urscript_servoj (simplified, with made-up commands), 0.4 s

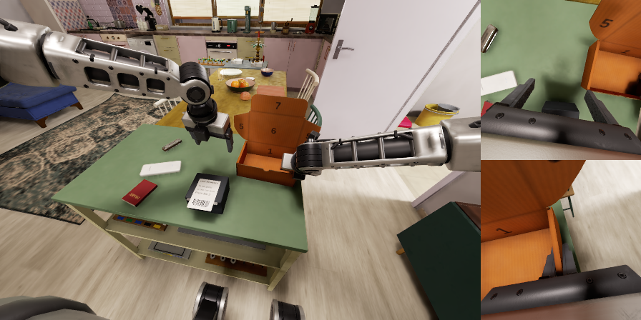R joints 96 23 -123 97 49 -57 99, 551 -99 20, 60 -3 -80, -6 -100 0, 8. L joints 116 39 -120 106 89 -65 59, 497 173 133, 31 2 -95, -10 -99 -5, 97. Torso joints 211. Base. Camera 121 16 437, 72 14 -68, 19 -98 0
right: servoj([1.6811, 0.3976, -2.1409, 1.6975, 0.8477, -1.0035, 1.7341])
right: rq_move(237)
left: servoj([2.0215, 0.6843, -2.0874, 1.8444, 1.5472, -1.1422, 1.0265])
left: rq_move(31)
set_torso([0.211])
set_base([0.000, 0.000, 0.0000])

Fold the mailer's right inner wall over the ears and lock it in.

right: servoj([1.7002, 0.4676, -2.1768, 1.8930, 0.7456, -1.0524, 1.8277])
right: rq_move(240)
left: servoj([2.1593, 1.0281, -2.1463, 2.0561, 1.5957, -1.2429, 0.8132])
set_base([0.000, 0.000, -0.0005])
